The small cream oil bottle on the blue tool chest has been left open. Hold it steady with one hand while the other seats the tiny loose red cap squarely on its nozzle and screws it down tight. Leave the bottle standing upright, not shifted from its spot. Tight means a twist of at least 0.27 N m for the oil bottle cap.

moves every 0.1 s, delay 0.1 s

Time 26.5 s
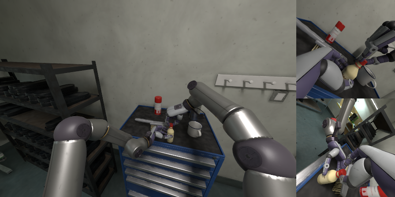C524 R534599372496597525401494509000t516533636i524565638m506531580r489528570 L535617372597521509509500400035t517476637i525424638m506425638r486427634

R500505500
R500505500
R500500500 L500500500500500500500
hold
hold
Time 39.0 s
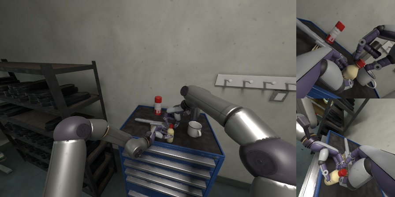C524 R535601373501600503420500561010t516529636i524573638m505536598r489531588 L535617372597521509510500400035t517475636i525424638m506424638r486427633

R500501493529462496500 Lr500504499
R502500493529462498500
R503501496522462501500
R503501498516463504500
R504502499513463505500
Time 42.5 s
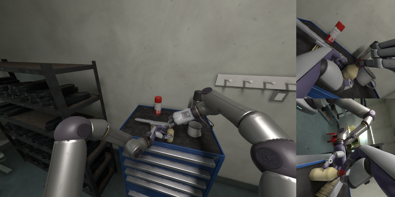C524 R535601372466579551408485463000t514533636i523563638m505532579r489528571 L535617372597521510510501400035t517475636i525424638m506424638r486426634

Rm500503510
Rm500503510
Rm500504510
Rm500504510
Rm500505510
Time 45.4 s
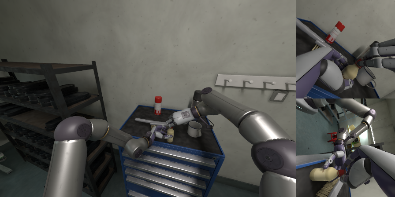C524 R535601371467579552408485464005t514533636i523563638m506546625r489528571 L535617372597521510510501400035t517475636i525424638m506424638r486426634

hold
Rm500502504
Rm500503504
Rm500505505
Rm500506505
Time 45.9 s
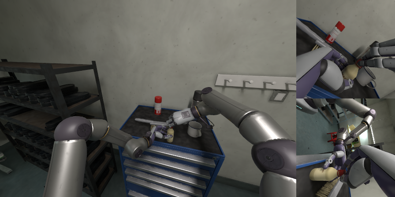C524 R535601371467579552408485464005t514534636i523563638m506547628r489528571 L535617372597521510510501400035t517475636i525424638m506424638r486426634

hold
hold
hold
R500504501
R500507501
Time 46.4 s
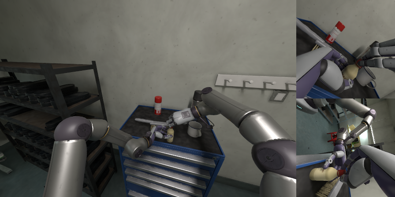C524 R535601372467579552408486464005t515533636i523563638m505547628r489528571 L535617372597521510510501400035t517475636i525424638m505424638r486426634

R500509501m500504503
R499512502m500506505
R499515502m500507506
R500517502m500508506 Lt501468490i499520494m500510497r500504499
R500520502
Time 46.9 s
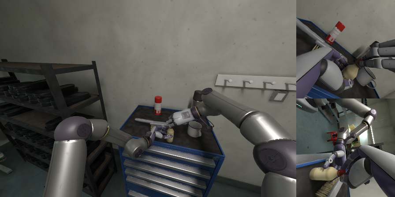C524 R535601372467578553408486464005t514533636i523563637m506547627r489528571 L535617372597521510510501400035t517475636i525423638m505424638r486426634

R499522502m500509506
R499522503
R500523503
hold
hold
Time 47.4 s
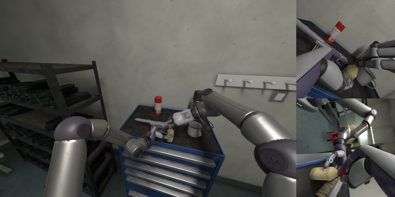C524 R535602372467577554408486464005t513534636i523563637m506548625r489528571 L535617372597521510510501400035t517475636i525424638m506424638r486426634

R500524503
R500525503
hold
R500526503
hold
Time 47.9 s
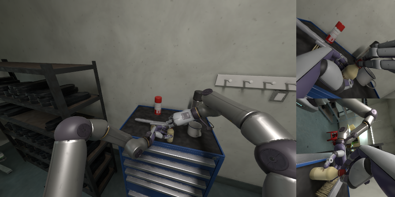C524 R535602372467577554408486464005t513534636i523563637m505548625r489528571 L535617372597521510510501400035t517475636i525424638m506424638r486426634

hold
R499526502496504499500
R499526502496509499500
R499526502496511499500
R499526502497511500500
R499526502497511500500
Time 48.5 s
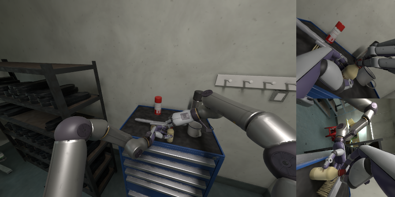C524 R535602372473577558404485475005t513534636i523563638m505548625r489528571 L535617372597521510510501400035t517475636i525424638m506424638r486426634

R499526502496511499500
R498526502496511499500
R498526502497511500500
R499526502497509500500
R500525502496506499500m500500503
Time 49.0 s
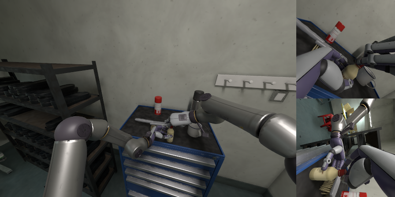C524 R534602372485577562401485496005t512533636i523562637m505548625r489528571 L535617372597521510510501400035t517475636i525423638m505424638r486426634

R500525503496504499500m500497501
R500525503497503500500m500495500
R500525503497503500500m500494500
R500525502497504500500m500494499
R500525502497504500500
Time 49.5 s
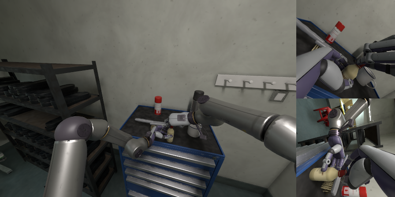C524 R534602372491577563401485505004t511532636i523560636m506545623r489528571 L535617372597521510510501400035t517475636i525423638m506424638r486426634

R500524503497504500500
R500523503497503500500 Li499520494m500512496
R500522503497503500500
R501522503497504500500
R500522503497505500500
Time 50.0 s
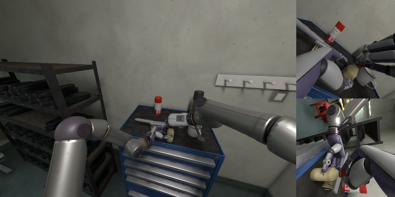C524 R534603372496577563402485512001t509532636i523560636m505540620r489528571 L535617372597521510510501400035t517475636i525423638m505424638r486426634

R500522503497507500500
R500522503497509500500
R500522503498506500500
R500522503498502500500
hold
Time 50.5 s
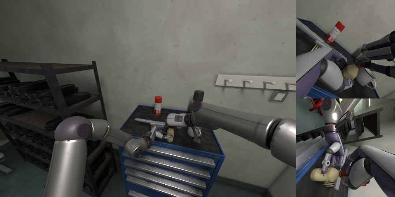C524 R534603372503578563404485524001t509532636i523559636m505539619r489528571 L535617372597521509509501400035t517474636i525423638m506424639r486426634

hold
R501522503497504500500
R501522503497507500500
R501522503497508500500
R500522503498507500500
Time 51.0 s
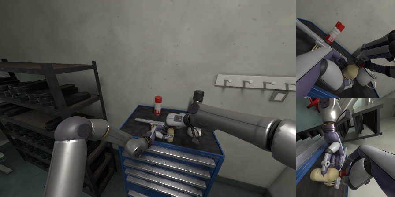C524 R534603372507578562406485529001t509532636i523559636m505539619r489528571 L535617372597521509509501400035t517474636i525423638m505423639r486426634

R499522502498504500500
hold
hold
R502522502497503500500 Lt500470490i499521494m500513495
R501522502497506500500
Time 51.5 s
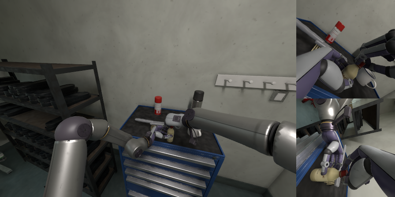C524 R534603372510578562408484535001t509532636i523559636m505539619r489528571 L535617372597521509509501400035t517474636i525423638m506423639r486426634

R501522502498506500500
R500521502498504500500
R500521502
hold
R502521502
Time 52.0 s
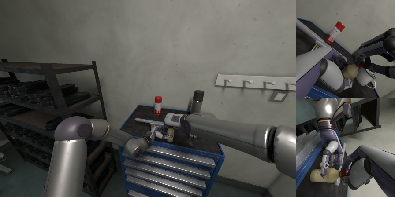C524 R534603372514578561410484541001t509531636i523558635m505539619r489528571 L535617372597521509509501400035t517474636i525423638m506423639r486426634

hold
R503521502t509525492i498481490m500504505
R506518502497499499500t503509498i499493497m500502502
R504514502497495499500t500499500i500501500m500499500
R501511501497494500500t500498500i500501500m500499500
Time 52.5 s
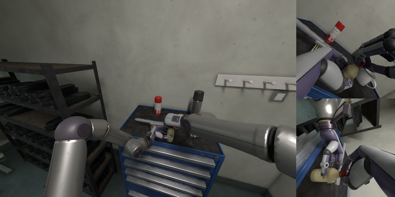C524 R534603372514578561410485540001t509531636i523559636m506539618r489528571 L535617372597521509509501400034t517474636i525423638m506423639r486426634

R500508501498494500500t500498500i500501500m500500501
R500505501499496500500t500499500i500501500
Rt503497500i501507501m500501497r500500505
R501504501t505499501i501511502m500501494r500501510
Rt506501501i501511502m500501490r500501510
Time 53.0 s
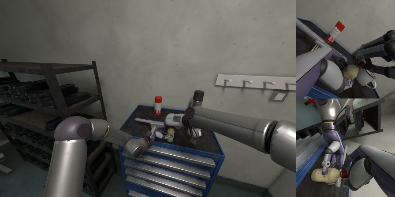C524 R534604372509579561407486533006t509527636i524563636m506536614r489527572 L535617372597521509510501400034t517474636i525423638m505424639r486426634

Rt505502500i501505501m500500488r500502510
Rr500502508
hold
Rm500500498r500501503
R500500500500499500500
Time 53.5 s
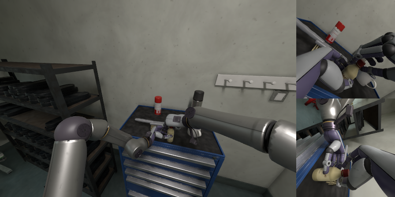C524 R534605372509579560407485533010t516528636i524573638m506537600r489530587 L535617372597521510510501400034t517474636i525423638m506424638r486426634

R501500500500495500500
R501499500500491500500
R501498499500486500500
R502498499500483500500
R503497500500481500500
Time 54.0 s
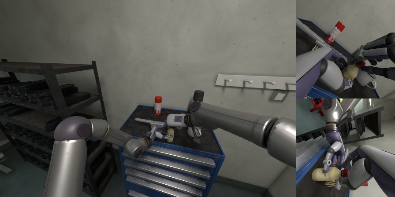C524 R534604372501579561403486520010t516528636i524573638m505537599r489530588 L535617372597521510510501400034t517474636i525423638m505424638r486426634

R502496500500480500500
R502497500499480500500
R502498501499481500500
R502498501500481500500
R502498500500482500500
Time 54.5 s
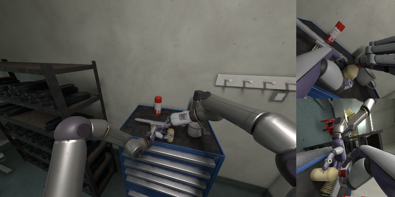C524 R534602372479579558402486484010t516528636i524573638m506537599r489530588 L535617372597521510510501400034t517474636i525423638m506424638r486426634

R502499501499484500500 Lr500503500
R501499501499487500500
R501499501500490500500
R501499501500493500500 Lm500513495r500504499
R500500501499496500500
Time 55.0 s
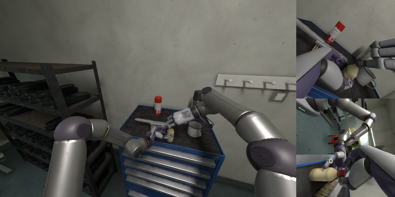C524 R535601372463579550411485457010t516528636i524573638m506537599r489530588 L535617372597521510510501400034t517474636i525423638m505424638r486426634

R500500500
hold
hold
R500501501t501502500i500498500
R501501502501501500500t501504500i500496500
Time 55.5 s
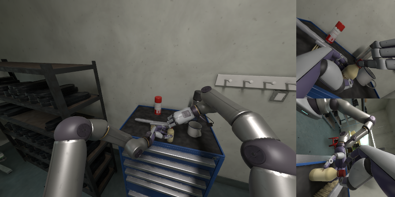C524 R535601372462579548412485454010t516528636i524573638m505537599r489530588 L535617372597521510510501400034t517474636i525423638m505424638r486426634

Rt500504500i499496500 L500503500
Rt500504500i500496500
Rt500499500i500495500
Rt500498500
Ri499495500
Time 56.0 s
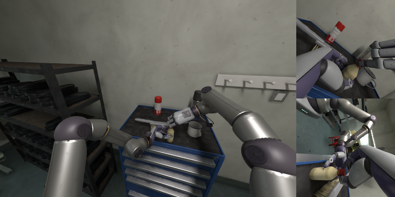C524 R535601372462579549412485455004t516531637i524567638m506537599r489530588 L534617372597521509510501400034t517474636i525423638m505424638r486427634

Rt501507499i500494498m500499499r500500499
Rt502517496i499485494m500498495r500499496
Ri499487494m500498495r500498495
Rt501515496i499486494m500498495r500499495
Ri499486495m500498495r500499495
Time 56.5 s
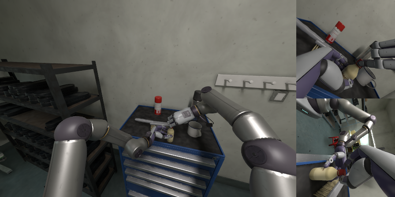C524 R535601372462579549412485455001t516532637i524564638m506535595r489529585 L535617372597521510510501400034t517474636i525423638m505424638r486427634

Rm500498495r500499495
Rm500498495r500499495
Rm500499495r500499495
Rm500499495r500499495
Rm500499495r500500495
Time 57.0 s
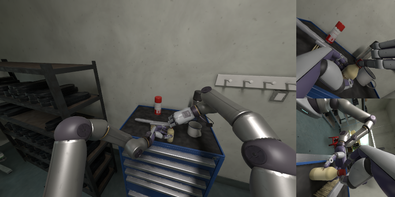C524 R535601372462579549412485455000t516532636i524564638m505532587r489528577 L535617372597521510510501400034t517474636i525423638m505424638r486427634

Rm500499495r500500496
hold
Rt503515496m500500497r500500498
hold
Lt500470491m500513494r500504499
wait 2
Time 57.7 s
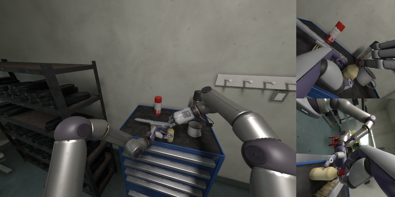C524 R535601372462579549412485455000t516533636i524564638m506531579r489528570 L534617372597521510510501400034t517474636i525423638m505424638r486427634

hold
Rt501511497i499489496 L501504499
Rt501504499i500496499
Rt500499500i500501500
Rt500499500i500501500
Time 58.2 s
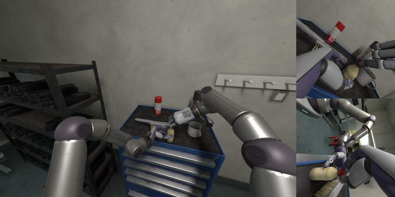C524 R535601372462579549412485455000t516532637i524564638m506531579r489528570 L535617372597520510510501400034t517475637i525424638m506425638r486427634

Rt500498500i500502500
Rt500498500i500502500
Rt500495500i501507500m500500503r500500503
Ri501508500m500502510r500501510
Rt501499500m500502513r500501510
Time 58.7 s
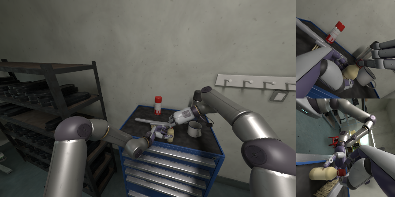C524 R535601372462579549412485455005t516528637i524569638m506531580r489528571 L535617372597520510510501400034t517475637i525424638m506425638r486427634

Ri500502500m500503512r500502510
Rm500503509r500502508
Rr500502506
Rm500502503r500501504
hold
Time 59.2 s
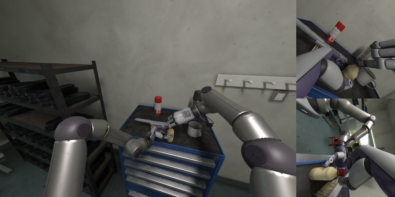C524 R535601372462579549412485455011t517527637i525574638m505535597r489530586 L535617372597520510510501400034t517475637i525424638m506425638r486427634

R499499500
hold
R500500500
hold
hold
